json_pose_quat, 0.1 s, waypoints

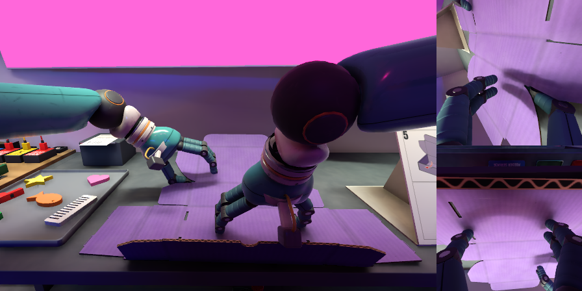R 505 -71 20, 48 5 -88, -4 100 4, 121, tips 0 -70 145, 12 68 146, -12 68 147. L 645 34 42, 21 -73 -65, 10 68 -73, 42, tips 0 31 146, 12 -28 146, -12 -28 147. Base. Head 0 17. Camera 200 0 247, 96 0 -29, 0 -100 0
{"right": {"position": [0.505, -0.071, 0.020], "rotation": [0.249, -0.016, 0.968, 0.024], "gripper": 0.121, "thumb": [0.000, -0.070, 0.145], "index": [0.012, 0.068, 0.146], "middle": [-0.012, 0.068, 0.147]}, "left": {"position": [0.645, 0.034, 0.042], "rotation": [0.116, 0.002, 0.908, -0.403], "gripper": 0.042, "thumb": [0.000, 0.031, 0.146], "index": [0.012, -0.028, 0.146], "middle": [-0.012, -0.028, 0.147]}, "base": [0.000, 0.000, 0.000], "head": [-0.001, 0.301]}

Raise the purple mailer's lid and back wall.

{"right": {"position": [0.502, -0.072, 0.006], "rotation": [0.242, -0.016, 0.970, 0.017], "gripper": 0.119, "thumb": [0.000, -0.068, 0.146], "index": [0.012, 0.069, 0.147]}, "left": {"position": [0.635, 0.024, 0.062], "rotation": [0.138, 0.107, 0.897, -0.407], "gripper": 0.027, "thumb": [0.000, 0.025, 0.145], "index": [0.012, -0.028, 0.147]}, "base": [0.001, 0.000, 0.001], "head": [-0.006, 0.301]}
